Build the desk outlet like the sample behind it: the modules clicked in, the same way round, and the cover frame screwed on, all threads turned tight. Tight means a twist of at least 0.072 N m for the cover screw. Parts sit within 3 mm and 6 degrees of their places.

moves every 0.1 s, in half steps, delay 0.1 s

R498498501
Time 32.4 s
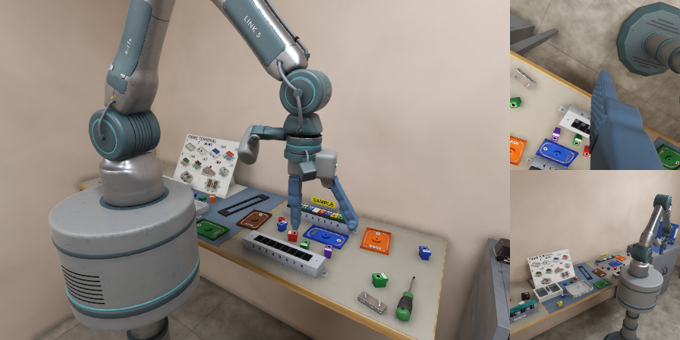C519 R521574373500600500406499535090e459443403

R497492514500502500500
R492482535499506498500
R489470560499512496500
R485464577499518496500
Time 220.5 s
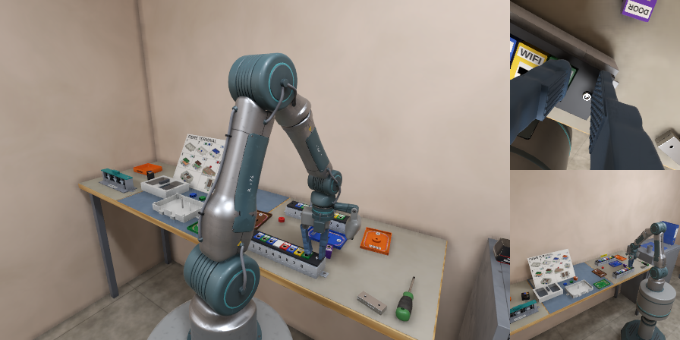C519 R549639436501600500591499459024e502504393

R475500454
R493498475
R513496514
R522498540
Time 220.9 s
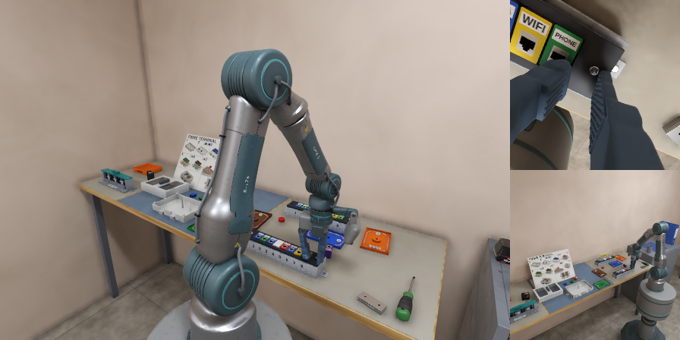C519 R548639433500600500591500459024e501504391

R508500538
R489502516
R474502481
R469502455
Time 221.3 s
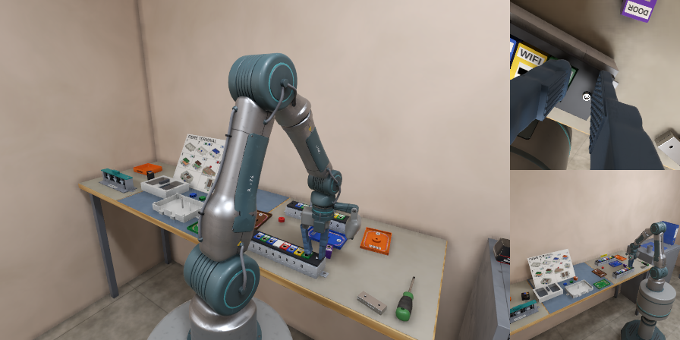C519 R549639436501600500591499459024e502504393

R475500454
R493498475
R511496510
R522496539
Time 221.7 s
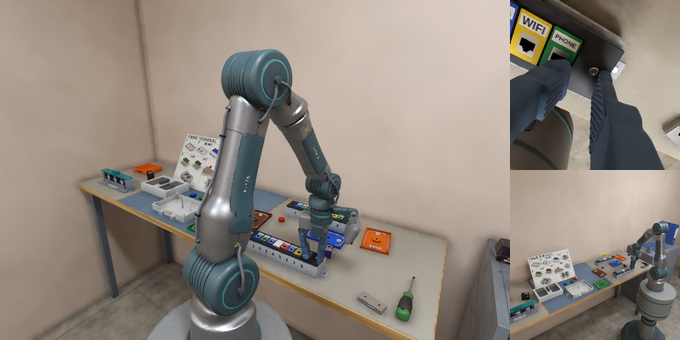C519 R548639433500600500591500459024e501503391

R508500538
R488502516
R473500479
R470502457
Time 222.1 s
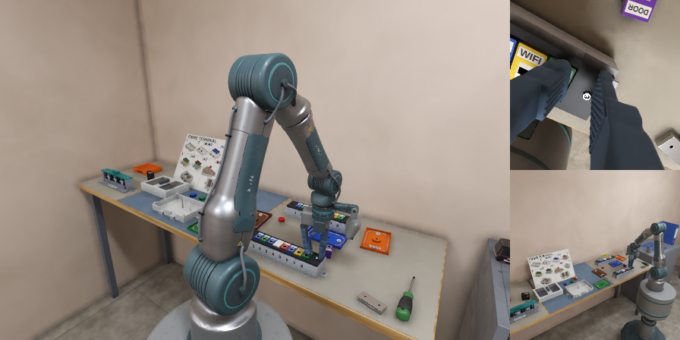C519 R549639436501600501591499459024e502504393

R475500454
R491498471
R510498507
R522498539
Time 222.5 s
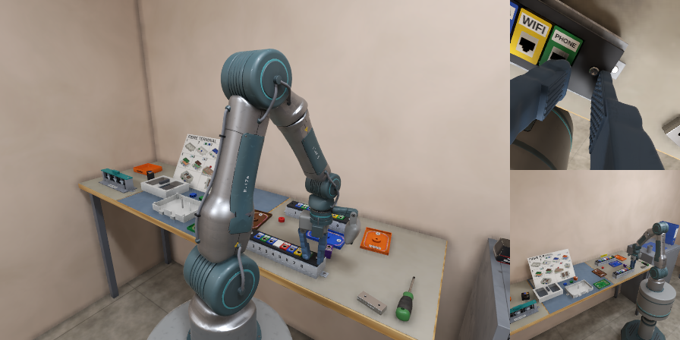C519 R549639434500600501591500459024e501503391

R509500540
R488500516
R474502481
R470500457
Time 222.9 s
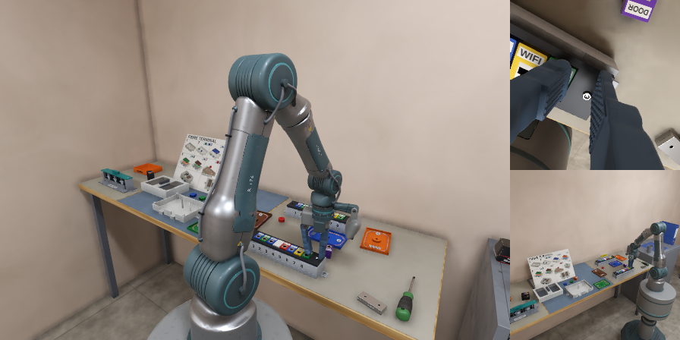C519 R549639436501600500591499459024e502504393

R476498456
R494492472
R508482499
R519474518
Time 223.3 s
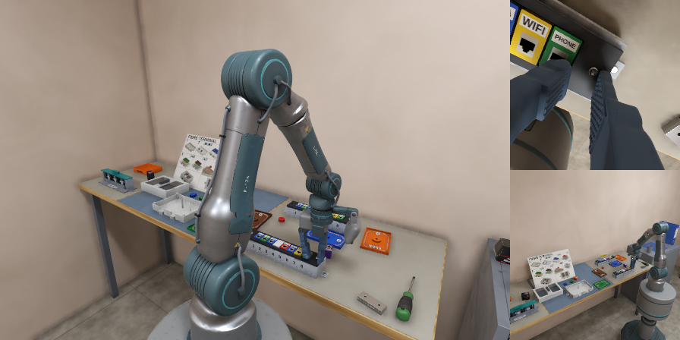C519 R548638432500600500591500459024e500503390

R513480518
hold
hold
hold
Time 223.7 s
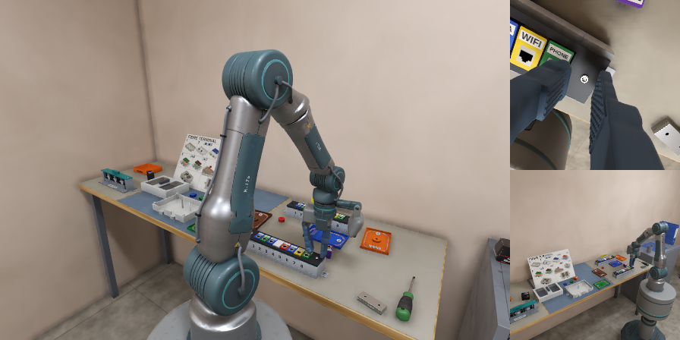C519 R550636435500600500591500459024e500503390

R499460498500500500520
R499426498
R497436497
R497474497
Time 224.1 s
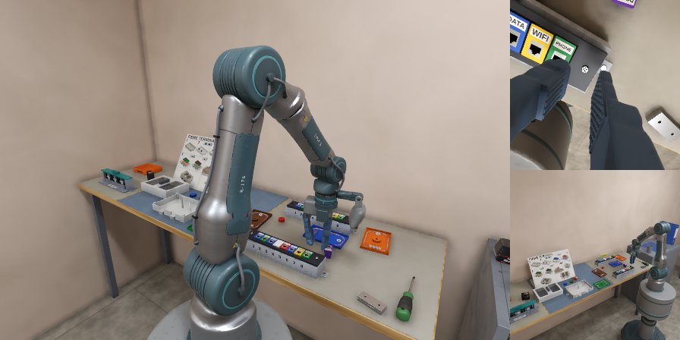C519 R550626434500600500591500459042e495502385

hold
hold
hold
hold
hold
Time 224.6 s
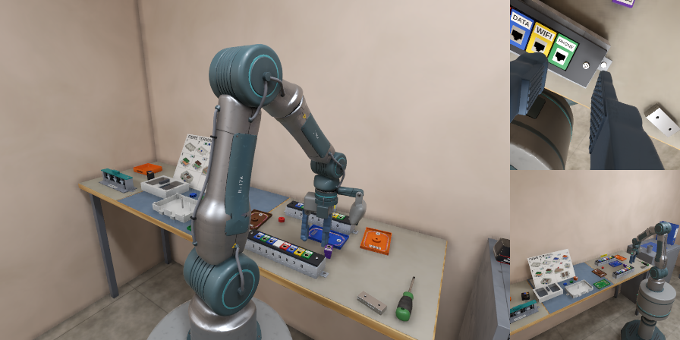C519 R550626435500600500591500459044e495502385

R497498499 B499501500
B494505500
B483514500
B471524500
B461532501
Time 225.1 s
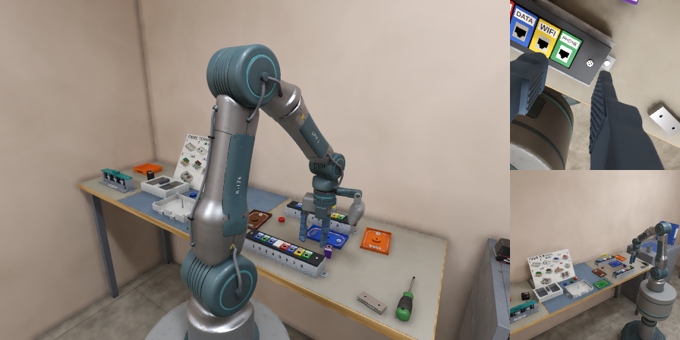C519 R546626432499600500591501459044e487502381

B455536501
B453538501
B455536500
B461532500
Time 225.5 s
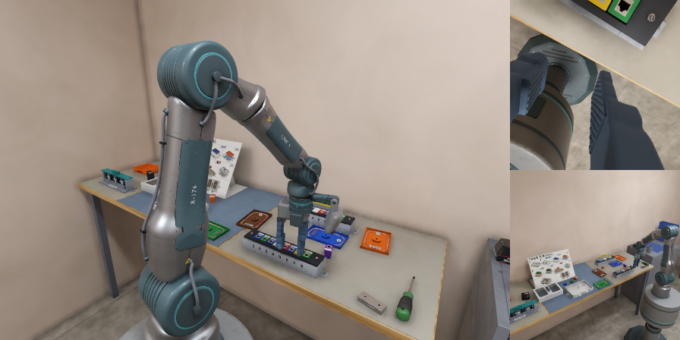C519 R525626420500600500591500459044e467502369

B470524500
B482514501
hold
hold
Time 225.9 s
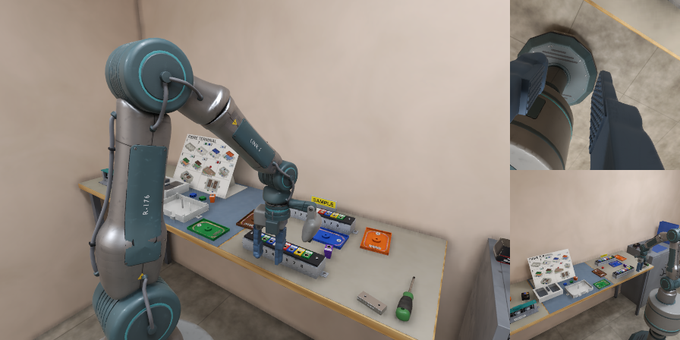C519 R513625413500600500591500459044e458502364

hold
hold
hold
hold
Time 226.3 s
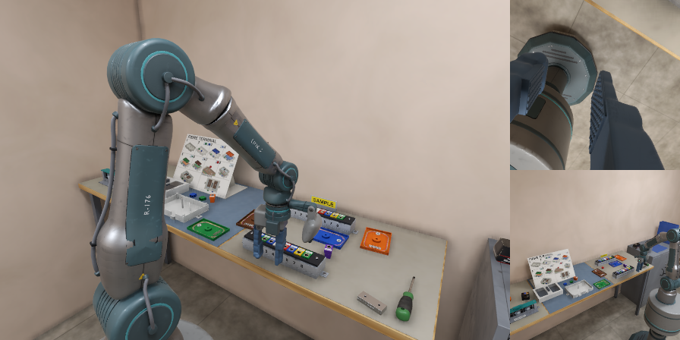C519 R513626413500600500591500459044e458502364

hold
R520500496502488499500
R542502490504472498500
R566504486506450500500
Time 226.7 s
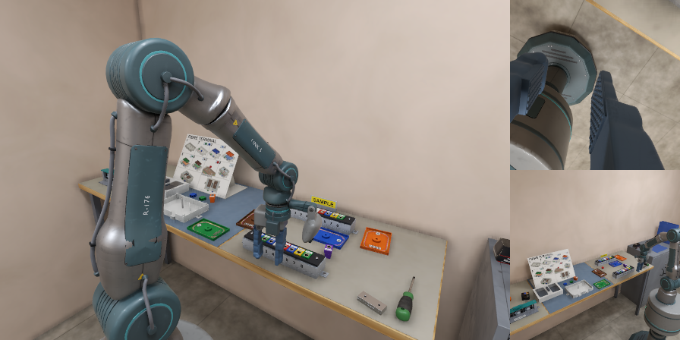C519 R518626413500600501595501468044e460502365

R577506484508432497500
R583506485509420494500
R581504486509414491500
R577504488509412488500
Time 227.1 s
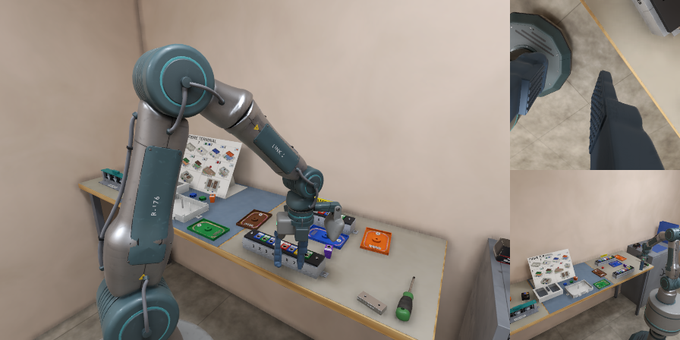C519 R532628410500600507599499513044e470504367

R574504487509410486500
R569504488508410484500
R567504488507410481500
R566502490505412478500
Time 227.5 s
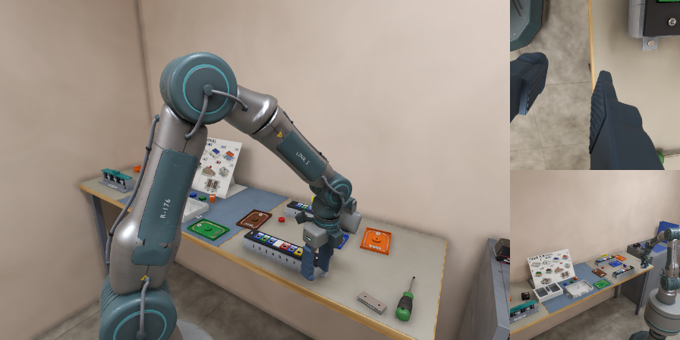C519 R549629408503599515566487574044e478507367

R566502487504412478500
R567502486504412476500
R569504488502414473500
R569504489499414471500
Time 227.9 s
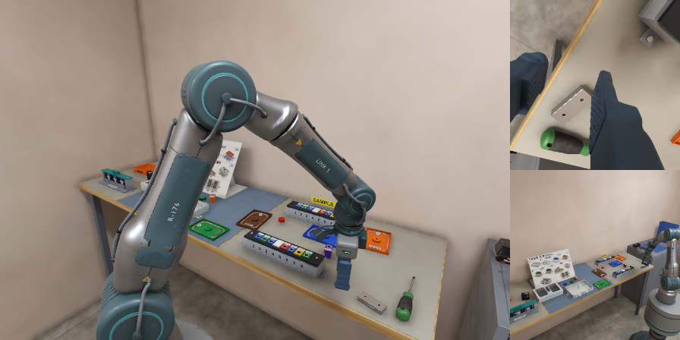C519 R564630405508597521508478597044e486510366

R571504487497414470500
R577504486496414468500
R581506485495416466500
R586508484493422467500
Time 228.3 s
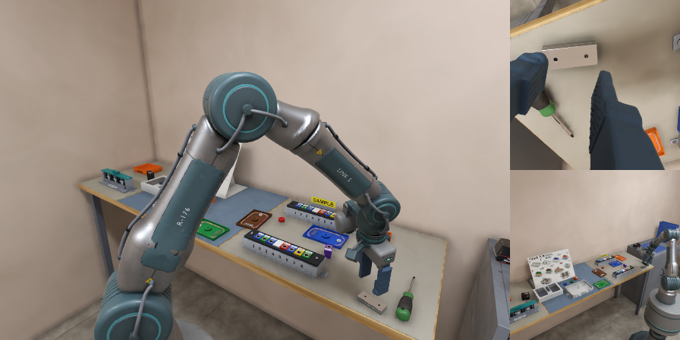C519 R578632403514596525454484587044e495515366

R586510483492432470500
R572514486493452479500
R550516491496474487500
R525510496498490494500
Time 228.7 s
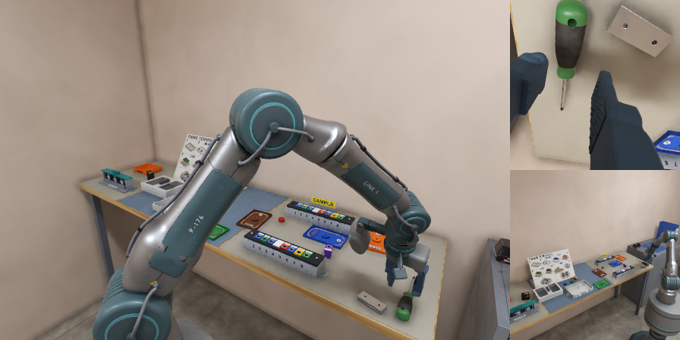C519 R595635400519594528419498559044e505521365

R508502497499496496500
R498496497
hold
R496498498500502500500
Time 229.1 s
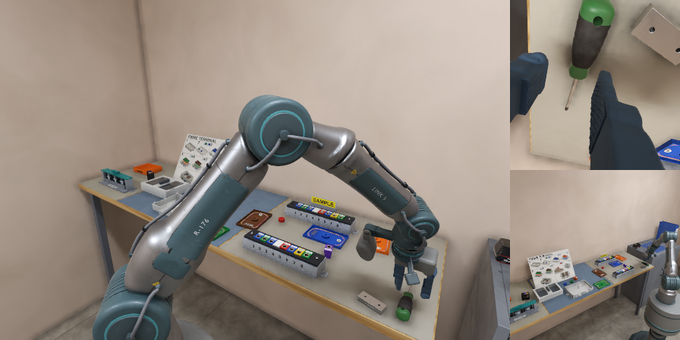C519 R596636400520594528418500558044e506522365

R494506499500504500500
R492516499500506500500
R492530499
R494540499
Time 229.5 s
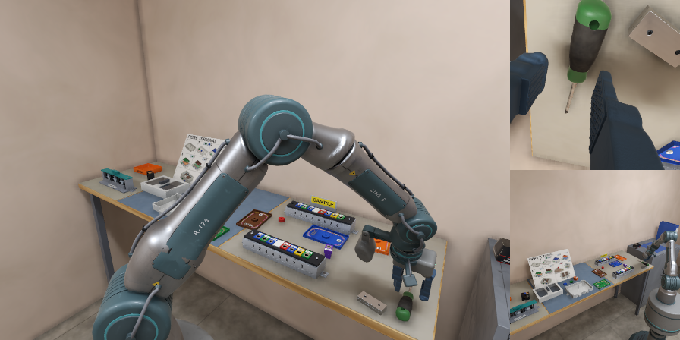C519 R596639400521594527420500560044e506522365

R496544498
R497540500
R499530498
R499518498500500500494
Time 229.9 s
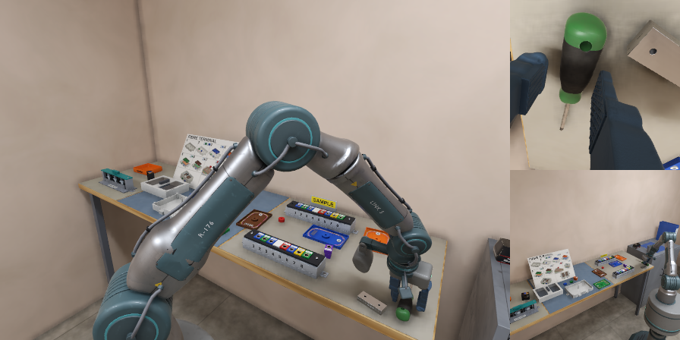C519 R595648400520594527420500560044e510526366

R500506497
R502500496
hold
hold
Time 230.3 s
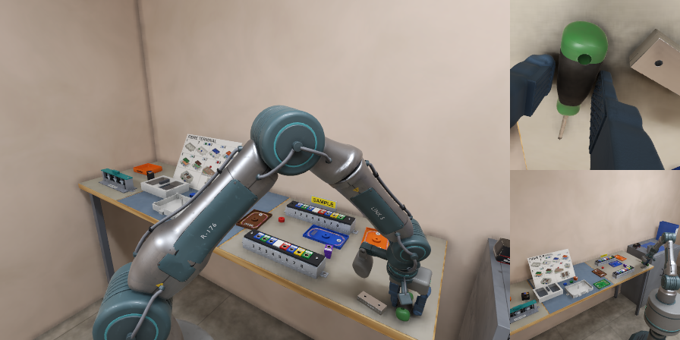C519 R596650400520594527420500560038e511527366

hold
R497496500502500499462
hold
hold
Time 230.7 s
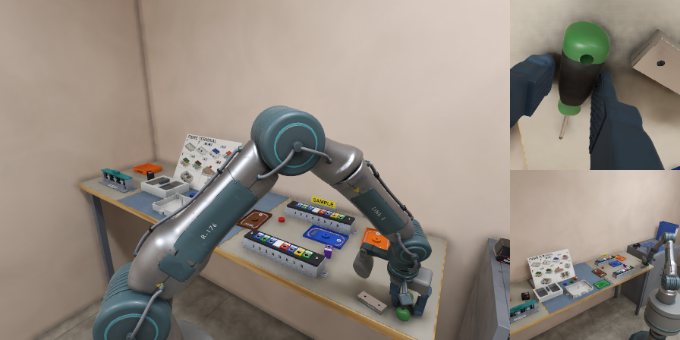C519 R596650400521594528420500560032e511527366

hold
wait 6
R498496497
hold
hold
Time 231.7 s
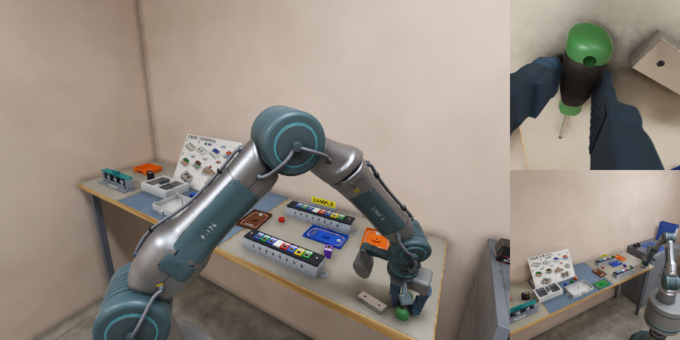C519 R596650399521594528420500560032e511527366

R497496500
hold
R497494500
R497486500
R497474500
R497454500
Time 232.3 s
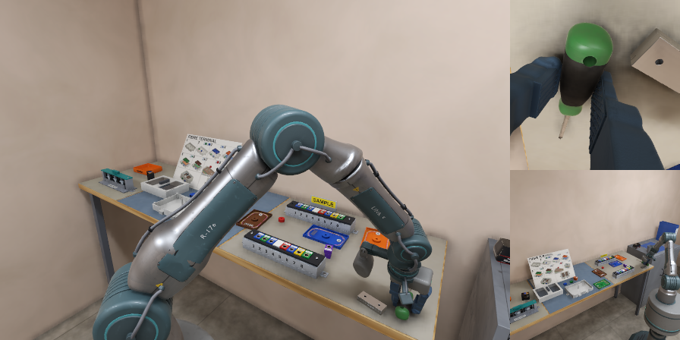C519 R596648400521594528420500560032e510526366

R498440497
R498438497
R498446497498500501500
R497446500496494501500
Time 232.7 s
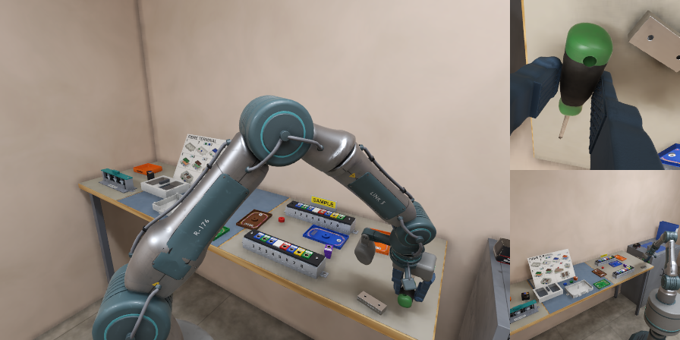C519 R596635399520594527420500560032e505521365

R497438500493488500500
R496420498488480501500
R495404496485474503500
R492384495479464504500
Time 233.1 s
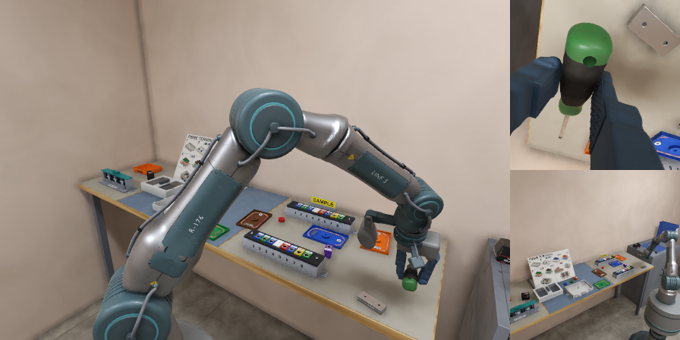C519 R595619399515596522412503546032e501518365

R489372497474458503500
R478366506468450502500
R462370518464446500500
R437390537462442497500
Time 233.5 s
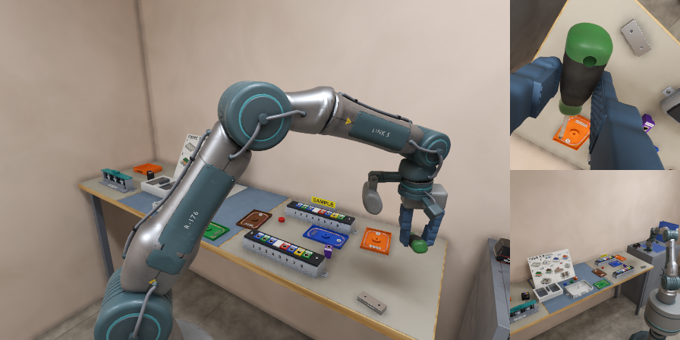C519 R591593401510599503401509511032e496515368

R415414552461438494500
R399446563459436490500
R391470569459436487500
R391486574458434482500
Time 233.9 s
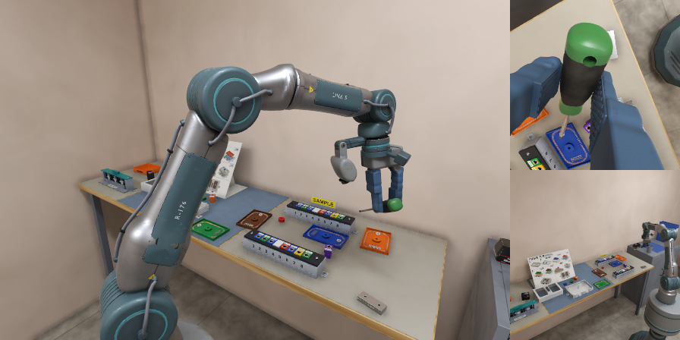C519 R570583415521596481408513463032e480509374

R392492574460434480500
R393494576465434476500
R395494578467434474500
R393492580470434470500
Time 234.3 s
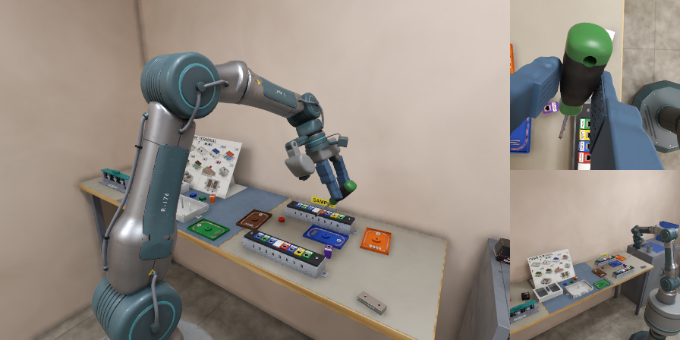C519 R552582429546585474434512426032e463504374

R394492582472436468500
R394492582478438467500
R395494584481440467500
R393494586486442467500
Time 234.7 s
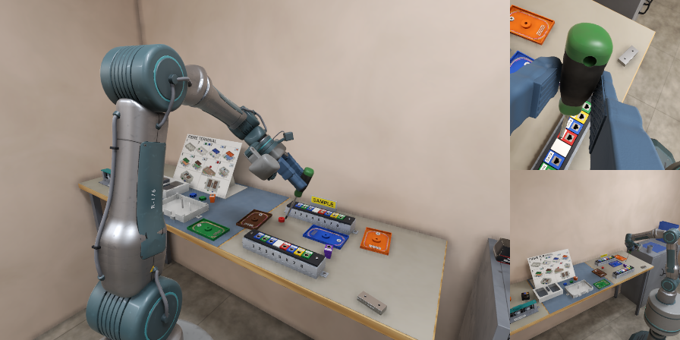C519 R527581448576564490482507402032e451502371

R392496585489444468500
R394506582493450469500
R398520578495454472500
R417540567498462478500
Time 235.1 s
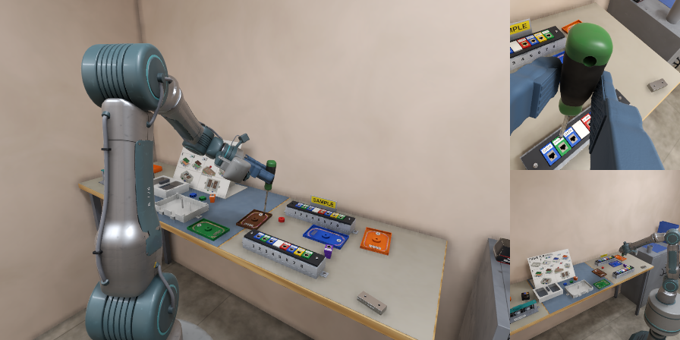C519 R508583463587548513514502401032e446502373

R440556549499470484500
R467564527500480490500
R487558511499488494500
R499536502501494498500
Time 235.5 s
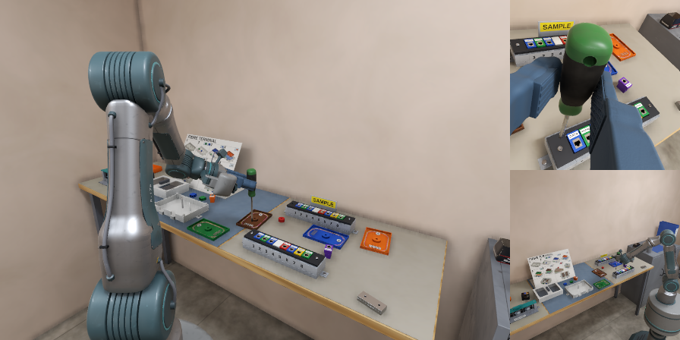C519 R499595470588540527530499405032e443505382

hold
hold
hold
hold
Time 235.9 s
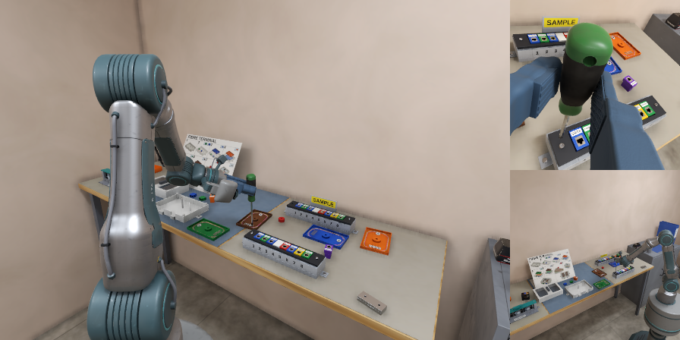C519 R499597471587540528531499405032e443505383

hold
R501498496
R504498495
hold
hold
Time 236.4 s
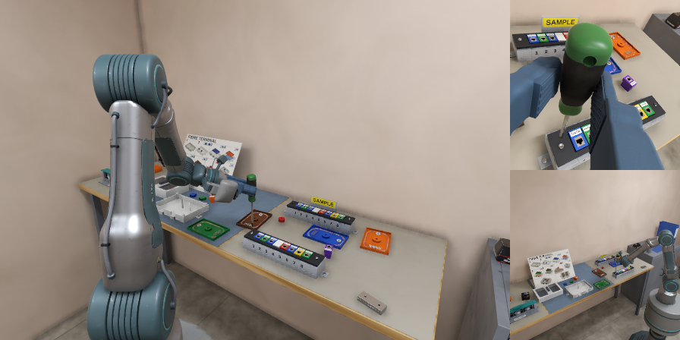C519 R500597470587540528531499405032e444505383

hold
R494504492501500498500
R490510486501500496500
R491512489
R498512493
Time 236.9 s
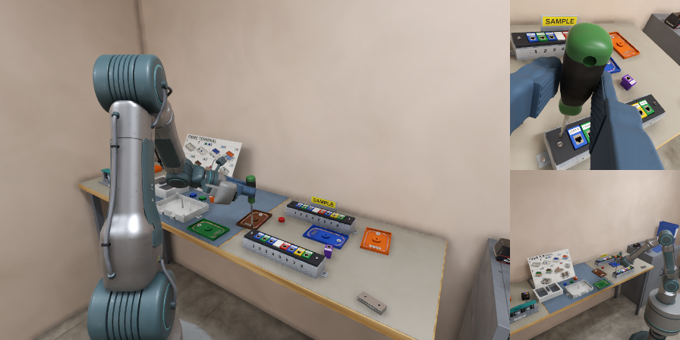C519 R498599469588538529531499405032e443505384

R501512496
R501512498
R501510498
R501508498
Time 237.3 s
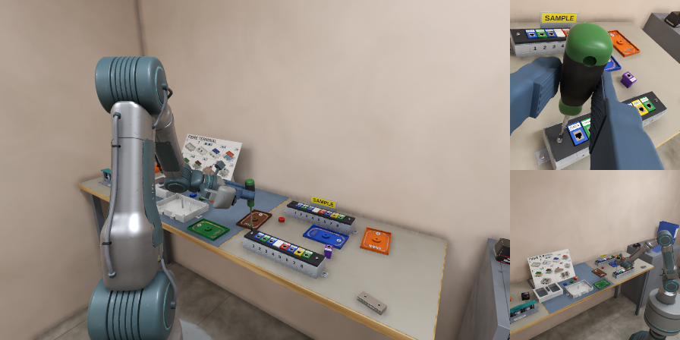C519 R498601469588538528531499405032e443506386

R501506498
R501506498
R499504497502510501500
R497504495502522501500
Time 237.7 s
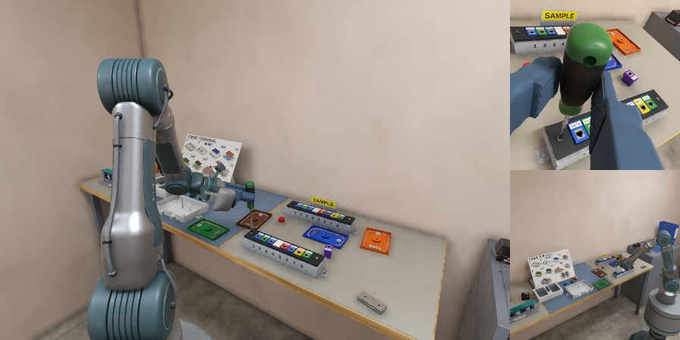C519 R498603468589538527529500404032e443507388

R497504497500530500500
R497504495500530500500
R497504495502528500500
R497502494502528502500
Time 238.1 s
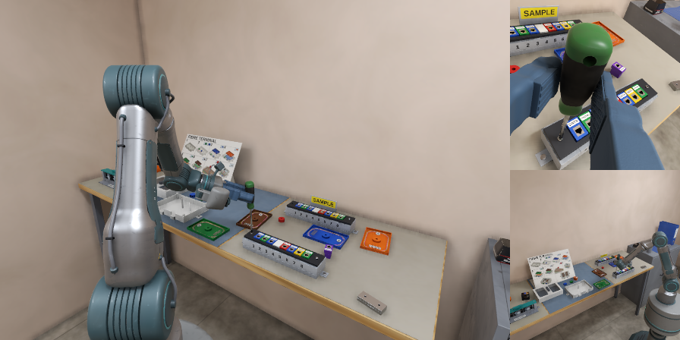C519 R497603468592538508508500400032e441510396

R496502494500530502500
R498502494500530502500
R496502494500534502500
R495502494500538502500
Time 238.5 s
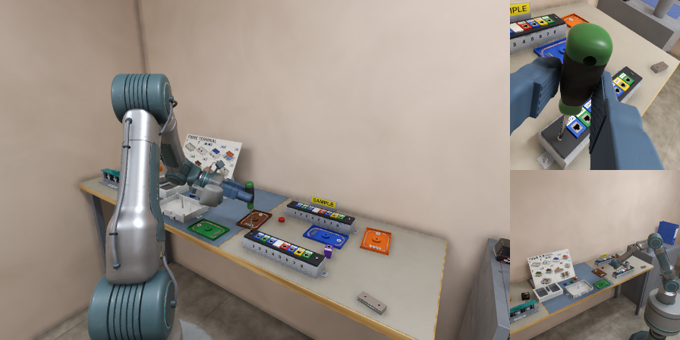C519 R496603468592538491490500400032e441515404

R495502495498542500500
R496502493500542500500
R496502493500542500500
R497502493498542501500
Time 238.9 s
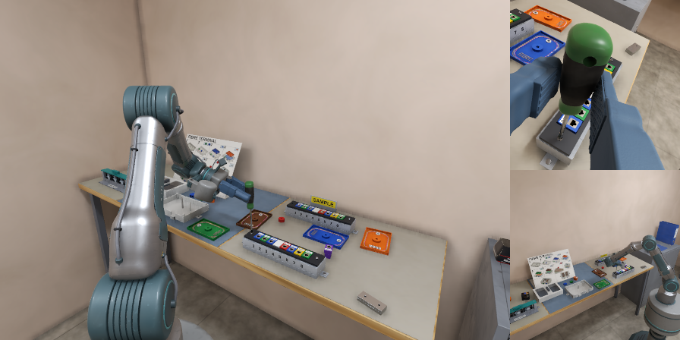C519 R495603468584539463460501409032e442522414

R497502495498542501500
R497502495498540501500
R498504494498526501500
hold
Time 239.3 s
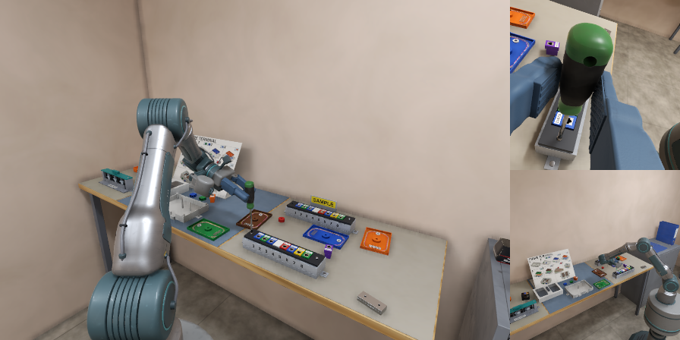C519 R494603468573539444439500421032e445529422

hold
R500504494497504500500
hold
hold
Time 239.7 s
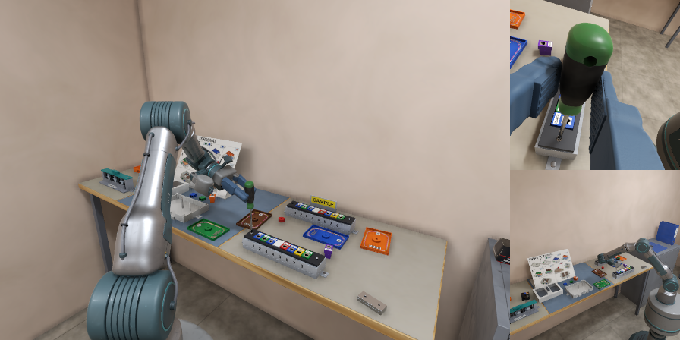C519 R494603468573539444438501421032e445529423

R505500493498496501500
R505498493498490501500
R503492495
R501482494497496500500
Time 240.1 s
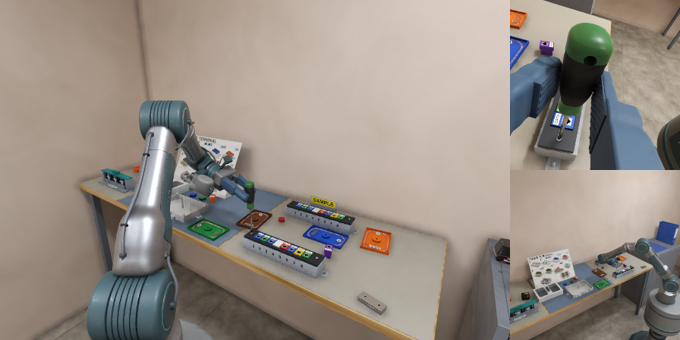C519 R494603468575539447442501419032e445527421

R502472493
R504466492
R505476494
hold
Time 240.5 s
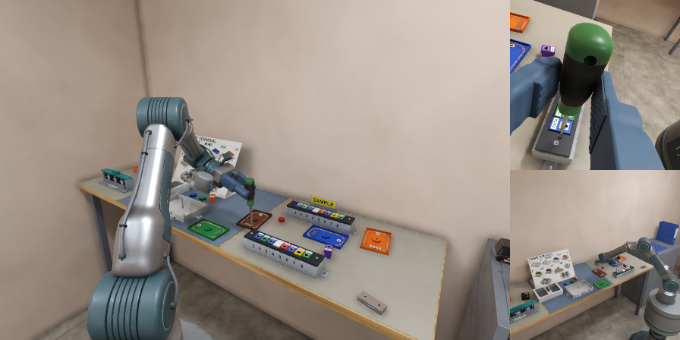C519 R495597467575539447442500418032e445525419

hold
hold
R516496488502496496500
R535494474506492491500
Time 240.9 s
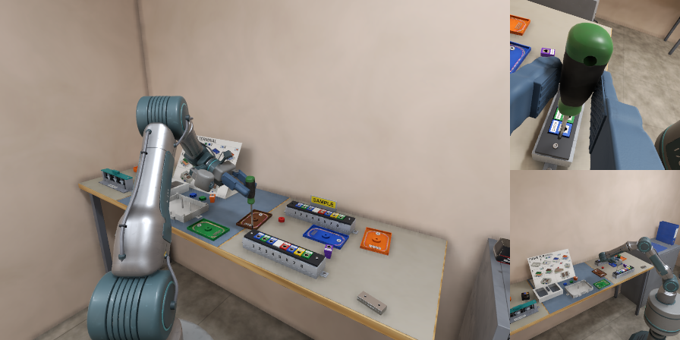C519 R496597467576538447443501418032e445525418

R560492460511482484500
R578490450514472479500
R593488442512458475500
R603488438508446474500
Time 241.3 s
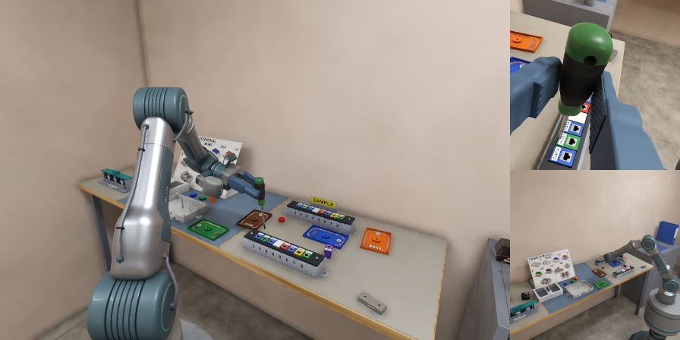C519 R508596459587531462456512411032e448516406

R608490437500436482500
R607492437492432491500
R604494434482434505500
R598498433475440513500
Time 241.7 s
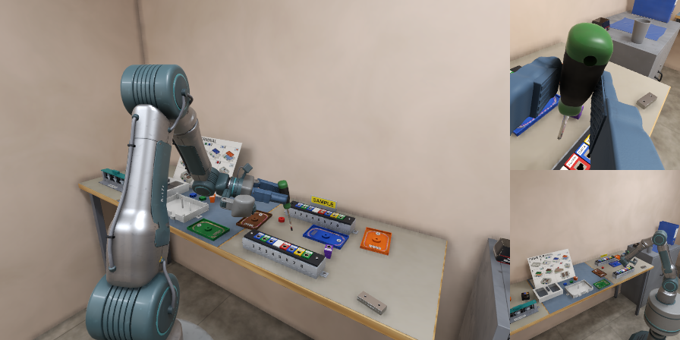C519 R530595447597522504501514401032e453505382

R589500436473452517500
R577504443476464517500
R557510456485480512500
R537514469492490506500
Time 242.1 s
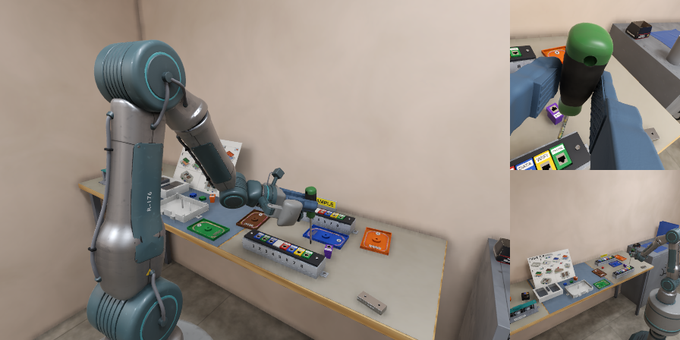C519 R548596434588537530532499405032e453501364

R519510483
hold
R499496497500500500500
hold
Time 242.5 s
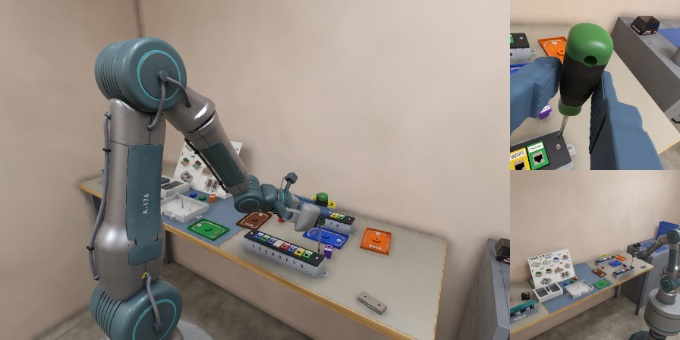C519 R551598432587539530534498406032e454501364

hold
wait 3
R496496499
hold
hold
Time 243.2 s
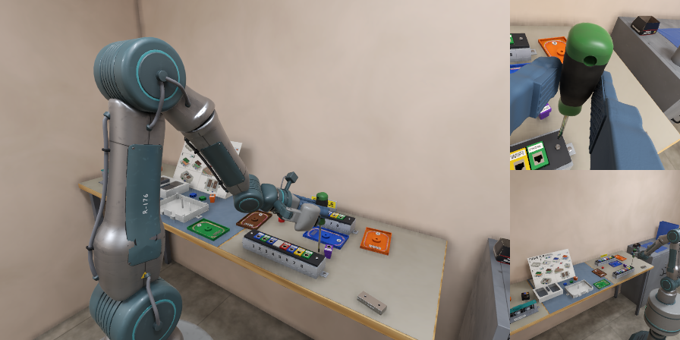C519 R551598432587539530534498406032e454501364

R498498499
hold
R495500496
R491504490503500499500
R489508489
